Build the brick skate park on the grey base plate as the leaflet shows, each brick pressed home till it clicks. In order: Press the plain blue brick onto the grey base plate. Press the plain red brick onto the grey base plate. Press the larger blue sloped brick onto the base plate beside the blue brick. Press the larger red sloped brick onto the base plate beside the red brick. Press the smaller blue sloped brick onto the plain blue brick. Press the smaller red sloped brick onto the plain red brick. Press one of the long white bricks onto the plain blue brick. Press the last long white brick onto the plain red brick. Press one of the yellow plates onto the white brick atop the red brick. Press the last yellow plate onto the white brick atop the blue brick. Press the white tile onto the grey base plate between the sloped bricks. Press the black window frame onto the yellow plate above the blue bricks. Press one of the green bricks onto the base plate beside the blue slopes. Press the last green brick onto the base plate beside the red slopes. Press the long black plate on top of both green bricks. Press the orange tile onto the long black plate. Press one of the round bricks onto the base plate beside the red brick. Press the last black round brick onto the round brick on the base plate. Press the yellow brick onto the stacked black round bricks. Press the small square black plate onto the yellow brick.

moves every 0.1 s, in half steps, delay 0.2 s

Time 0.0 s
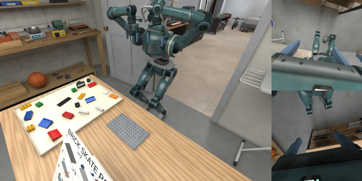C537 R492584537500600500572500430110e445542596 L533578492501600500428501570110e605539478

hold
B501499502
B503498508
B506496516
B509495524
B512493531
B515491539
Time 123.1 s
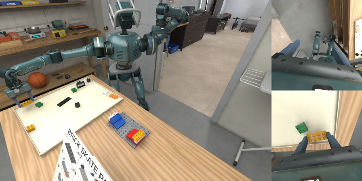C537 R328643406499600498445498417063e353595477 L539578483501600500404501473110e587540538

R632480476500504498500
R632482476
R632486474500504498500
R630488476500504498500e528496455
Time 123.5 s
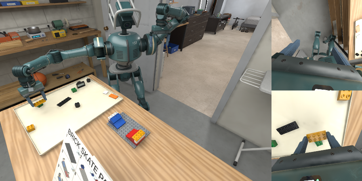C537 R355637401499600499442498418063e354595476 L539578483501600500404501473110e587540538

R632490476500504500500e534494450
R632490476500504500500e543496445
R632494474500504500500e550498440
R632494474500504498500e558498439
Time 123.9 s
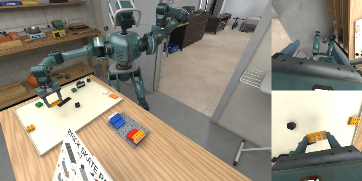C537 R383634396499600499440499420063e360594467 L539578483501600500404501473110e587539538

R630494476500504498500e566498440
R630496476500504500500e574496443 Le500502500
R630498476500504500500
R632500476
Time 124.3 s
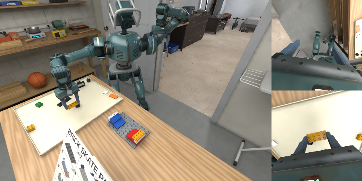C537 R411633391500600500438499422063e373594454 L539578483501600500404501473110e587539538

R632502476500504500500
R632504476
R624506477498504500500
R616508478498504498500
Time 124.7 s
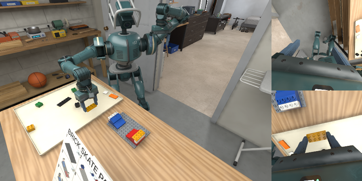C537 R440633386499600500436500424063e392593443 L539578483501600500404501473110e587540538

R601510482
R578514485500502500500
R545520491
R521522496
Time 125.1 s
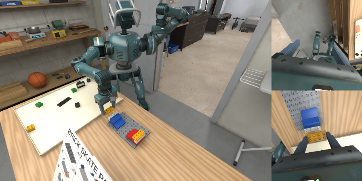C537 R465635382500600500434500425063e415592437 L539578483501600500404501473110e587540538

R504516499
hold
hold
hold
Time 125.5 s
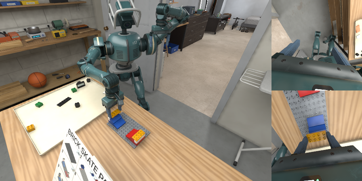C537 R471638381500600500433500426063e422593437 L539578483501600500404501473110e587540538

R492508499498500500500
R488516501498502500500
R490516501
R496508500
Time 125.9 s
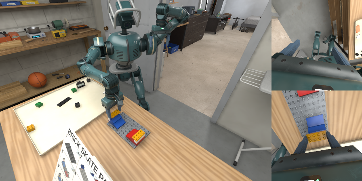C537 R470640381500600499433499426063e421594437 L539578483501600500404501473110e587540538

R500506500
R500506500
R500504500
hold
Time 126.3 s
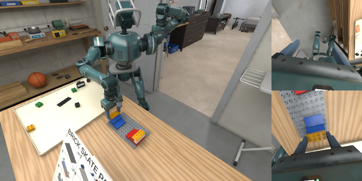C537 R469642381500600499433499426063e419595437 L539578483501600500404501473110e587540538

hold
R500508500
R500512500
R500518500500500500500
R500524500
R500530500
R500534500
R500532500
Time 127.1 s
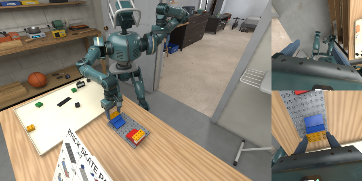C537 R469642381500600498433499426063e419595437 L539578483501600500404501473110e587540538

R500530500
R498530500
hold
hold
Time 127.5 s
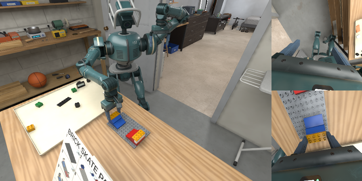C537 R469644381500600498433499426064e418596437 L539578483501600500404501473110e587540538

R500518500502500500510
R500508500502500500509
R500494498
R500484502500500500513
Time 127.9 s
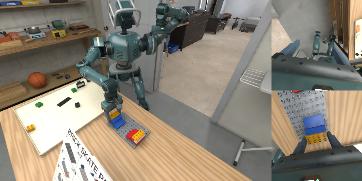C537 R469646381500600499432500426072e418597437 L539578483501600500404501473110e587540538

R502476500498500500500
R500464504498502500475
R488458533498518500500
R474468565500538500500
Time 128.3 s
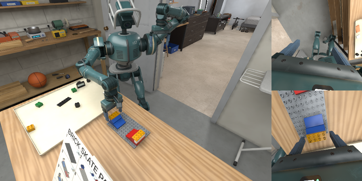C537 R469642381500600498432499426086e418596437 L539578483501600500404501473110e587540538

R460480592500552500500
R454492611502560500500
R451500621502564500500
R450506625502566500500
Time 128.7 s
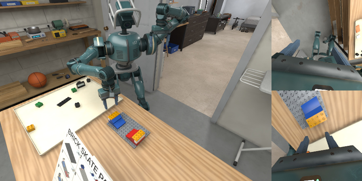C537 R463636396500600498414499449051e405595439 L539578483500600500404501473110e587540538

R450510625502566500500
R451514623502564500500
R453518617502562500500
R456522609504558500500
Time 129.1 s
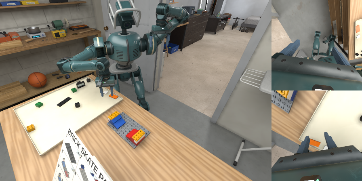C537 R452637422500600498400500494050e385598446 L539578483500600500404501473110e587540538

R465526590504550499500
R474528567502540500500
R485530540502524500500
R494526515502510500500
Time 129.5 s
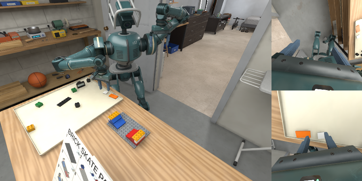C537 R444642443500600499405501533050e371600456 L539578483500600500404501473110e587540538

R500516504
R500506500
R500502500500500500500
hold
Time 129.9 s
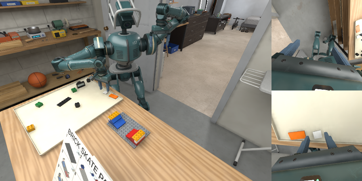C537 R442646447500600500408500540050e369601458 L539578483501600500404501473110e587540538

R500502502
R501516506
R501528510
R501530508
R500522502
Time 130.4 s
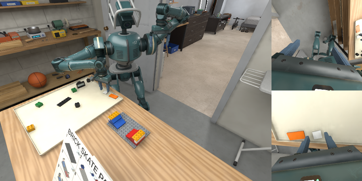C537 R443648448500600500408500540050e368602459 L539578483501600500404501473110e587540538

R500514500
R500508500
R500504500
hold
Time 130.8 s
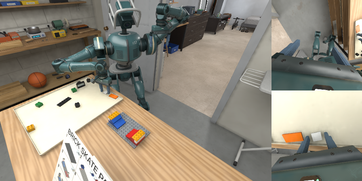C537 R443653448500600500408500540050e368604459 L539578483501600500404501473110e587540538

hold
R500500500500500500460
R500500500500500500460
R500500500500500500460
R500500500500500500462
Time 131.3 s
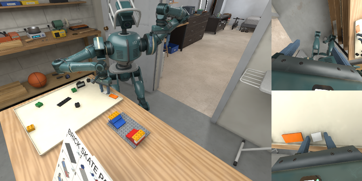C537 R443653448500600500408500540043e368604459 L539578483501600500404501473110e587540538

hold
hold
R500494500
R500482500
R500466500
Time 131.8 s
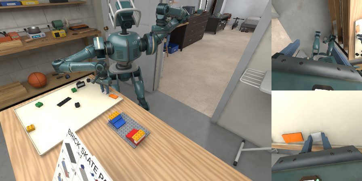C537 R443653448500600500408500540031e368604459 L539578483501600500404501473110e587540538

R502452500
R500448500e501474494
R500452500
R500466500
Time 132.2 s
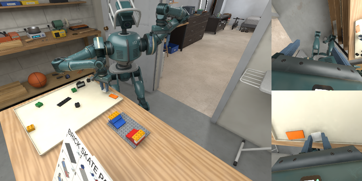C537 R443646448500600500408500540031e368602459 L539578483501600500404501473110e587540538

hold
R500498500
hold
hold
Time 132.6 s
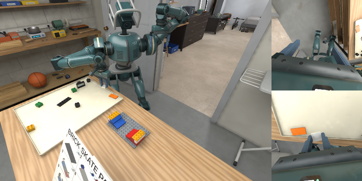C537 R443639448500600500408500540031e369598458 L539578483501600500404501473110e587540538

B503503497
B512509489
B524517479
B534523471
B538525467
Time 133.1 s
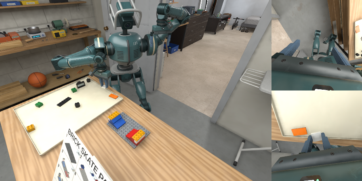C537 R444639447500600500409500542031e370598458 L541578479501600500403501475110e589540535

B536524468
B527519476
B515511486
B507505493
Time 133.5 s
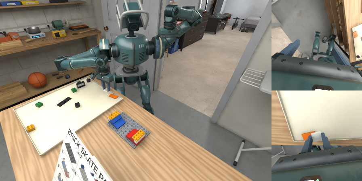C537 R449639437500600500413500550031e376598455 L549578460501600501401501484110e601540513

B508507491
B517516483
B526524475
B531528471
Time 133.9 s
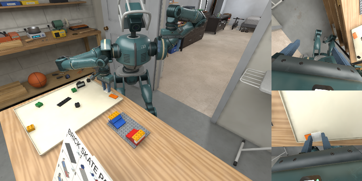C537 R450639435500600500415500553031e378598455 L550578455501600500401501488110e605540504

B531527470
B527524474
B519517481
B510509490
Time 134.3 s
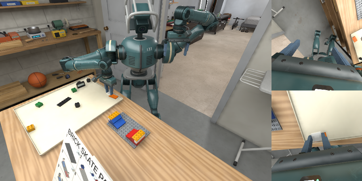C537 R456639427500600500420500560031e385598454 L558578439501600500400501496110e616540484

hold
hold
hold
hold
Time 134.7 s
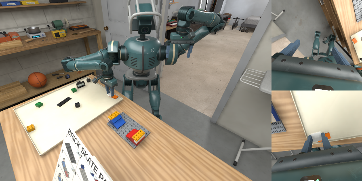C537 R457639425500600500421500562031e388598453 L559578434501600500400501499110e620540475

hold
R502490496
R505478489
R516472470500502500500
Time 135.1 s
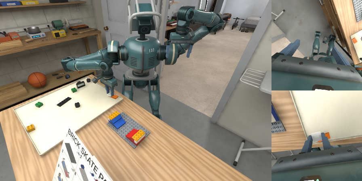C537 R457639425500600500421500562031e388598453 L559578434501600500400501499110e619540475

R524474451
R535482432500502500500
R541488416e550484442
R543498409500504500500e555476444 Le500500500
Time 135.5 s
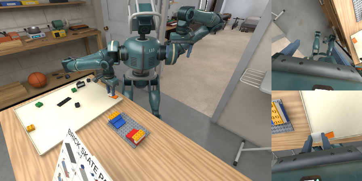C537 R461633417500600500422500563031e392597447 L559578434501600500400501499110e619540475

R546502405498504500500e561480445
R546510405
R546514405498502500500
R546518405498504500500
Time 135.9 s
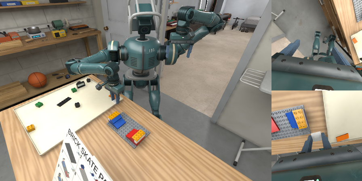C537 R471633398500600501423499564031e404593435 L559578434501600500400501499110e619540475

R543524409498504500500
R543532411
R538538418498502500500
R530544435498502500500
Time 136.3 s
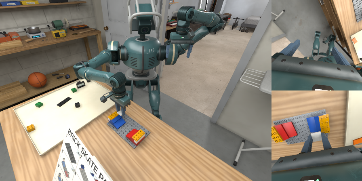C537 R481637378500600501425499566031e420594425 L559578434501600500400501499110e619540475

R522546454498502500500
R511540475498502500500
R503530492
R500516500
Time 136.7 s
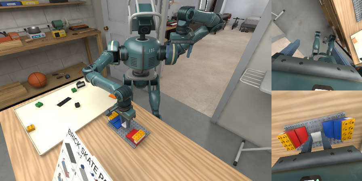C537 R487646366500600500426500567031e434597420 L559578434501600500400501499110e619540475

hold
hold
hold
R496504498
R495510495
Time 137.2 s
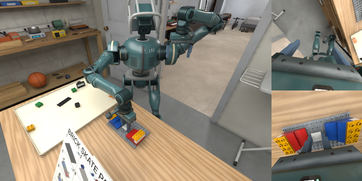C537 R487649365500600500426500567031e434598419 L559578434501600500400501499110e619540475

R497512496
R500508498
R500506500498500500500
R500506500
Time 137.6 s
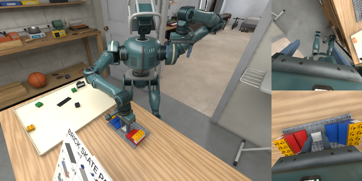C537 R486651364500600500426500567031e434599419 L559578434501600500400501499110e619540475

hold
hold
R498504502
hold
R498502502
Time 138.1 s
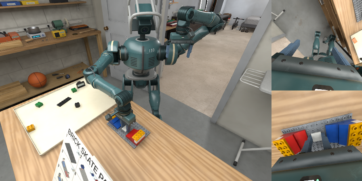C537 R486651364500600499426501567031e434600419 L559578434501600500400501499110e619540475

hold
R500500500
hold
R500500498
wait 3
R500500500500500500510
R500498500
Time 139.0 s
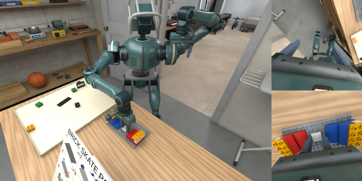C537 R486651365500600499426501567031e434600420 L559578434501600500400501499110e619540475

hold
hold
R500494500
R500488500500500500471
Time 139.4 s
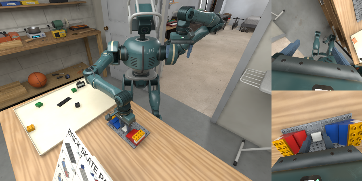C537 R486651364500600499426501567041e434600420 L559578434501600500400501499110e619540475

R500490500
hold
R500504500
R500506500
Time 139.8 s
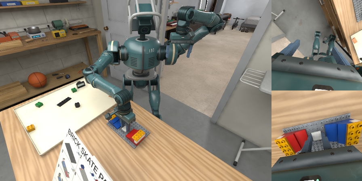C537 R486649364500600499426501567026e434599419 L559578434501600500400501499110e619540475

R500506500
hold
hold
hold
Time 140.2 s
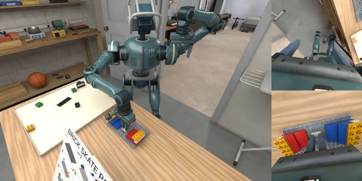C537 R486650364500600499426501567012e434599420 L559578434501600500400501499110e619540475

R500504500
R500510500
R500516500
R500520500
R500526500
